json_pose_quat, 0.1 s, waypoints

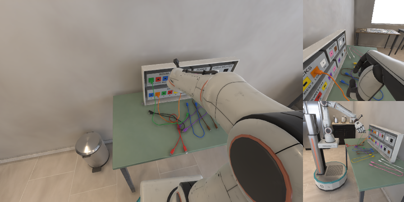R 590 -139 237, 55 -1 -83, 0 -100 1, 12, tips 24 43 154, 24 91 157, 9 62 105, -14 57 94, -30 55 85. Base. Camera 22 148 731, 71 -7 -70, -10 -100 0
{"arm": {"position": [0.590, -0.139, 0.237], "rotation": [0.003, 0.957, 0.002, 0.289], "gripper": 0.012, "thumb": [0.024, 0.043, 0.154], "index": [0.024, 0.091, 0.157], "middle": [0.009, 0.062, 0.105], "ring": [-0.014, 0.057, 0.094], "little": [-0.030, 0.055, 0.085]}, "base": [0.000, 0.000, 0.000]}

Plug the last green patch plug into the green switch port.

{"arm": {"position": [0.580, -0.138, 0.187], "rotation": [0.019, 0.957, -0.052, 0.284], "index": [0.024, 0.090, 0.157], "middle": [0.008, 0.062, 0.105]}}
